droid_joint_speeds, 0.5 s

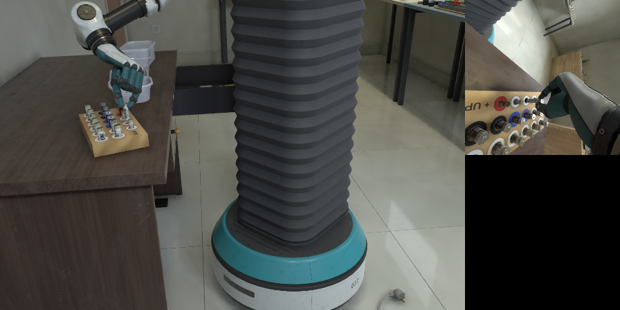R joints 41 7 30 -129 82 29, 550 -90 815, 39 26 -88, -55 84 0, 0, tips 16 37 124, 16 58 126, 7 44 66, -10 41 59, -21 41 53. Torso joints 422. Base. Camera 1106 797 1141, -65 -63 -42, -68 73 -3

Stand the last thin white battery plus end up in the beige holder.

[0.00, 0.00, -0.02, 0.00, -0.01, -0.01, 1.00, 0.000, 0.000, 0.000, 0.000, 0.000, 0.000, 0.000, 0.000, 0.000, 0.000, 0.000, 0.000, 0.000, 0.000, 0.000, 0.000, 0.000, 0.000, 0.000]
